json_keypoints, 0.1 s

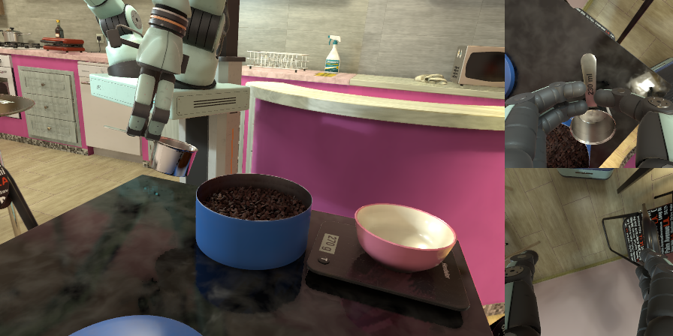R 659 62 977, 0 0 -100, 0 100 0, 152, tips 0 -92 177, 15 90 178, -15 90 178. L 449 530 915, 27 -8 -96, -45 -89 -5, 9, tips 0 18 159, 15 -13 160, -15 -13 160. Camera 760 1061 1074, -71 -62 -33, -67 74 6
{"right": {"points": [658.9, 62.2, 1097.1, 658.9, -24.0, 977.2, 658.9, 148.3, 977.0], "thumb": [0.0, -91.7, 176.7], "index": [15.2, 90.1, 178.2], "middle": [-15.2, 90.1, 178.2]}, "left": {"points": [416.4, 539.7, 1029.8, 442.7, 517.4, 913.9, 455.6, 543.2, 915.5], "thumb": [0.0, 18.4, 158.8], "index": [15.2, -13.0, 160.2], "middle": [-15.2, -12.9, 160.3]}}

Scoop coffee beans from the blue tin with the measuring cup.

{"right": {"points": [658.6, 61.8, 1097.4, 658.7, -24.4, 977.4, 658.8, 147.9, 977.3]}, "left": {"points": [408.9, 543.8, 1034.6, 445.7, 529.9, 920.8, 451.7, 548.9, 922.1], "thumb": [0.0, 15.0, 157.6], "index": [15.2, -10.5, 159.1], "middle": [-15.2, -10.5, 159.1]}}
